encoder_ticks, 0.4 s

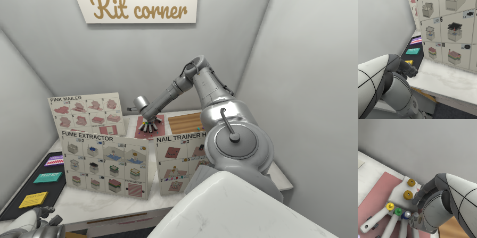R joints 77 69 -110 101 47 -65 125, 668 -459 85, 0 0 -100, 57 -82 0, 26, tips 15 30 134, 25 72 136, 7 72 135, -11 43 71. L joints 13 9 -34 138 -9 -114 34, 469 134 133, 0 0 -100, -100 0 0, 104, tips 9 10 133, 25 -112 135, 6 -113 135, -11 -113 131. Torso joints 793. Base. Head -53 41. Camera 106 -69 659, 45 -60 -66, -80 -61 0
2924,2835,801,3200,2588,1307,3472,26,15,30,134,25,72,136,7,72,135,-11,43,71,2198,2149,1667,3623,1947,750,2433,104,9,10,133,25,-112,135,6,-113,135,-11,-113,131,793,0,0,2048,1449,2518

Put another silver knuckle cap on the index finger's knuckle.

2927,2810,809,3178,2601,1300,3467,26,15,30,134,25,71,136,7,71,135,-11,43,71,2197,2149,1665,3623,1946,749,2433,104,9,10,133,25,-112,135,6,-113,135,-11,-113,131,793,0,0,2048,1450,2518
